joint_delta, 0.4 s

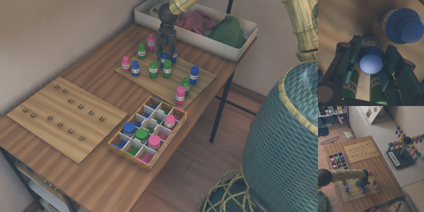R joints 142 7 17 103 -23 -43 97, 741 -125 874, 0 1 -100, -94 -34 0, 40. Torso joints 498. Camera 58 753 1726, 42 -53 -74, -76 -65 3

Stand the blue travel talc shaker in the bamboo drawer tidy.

R522509509494501468500497
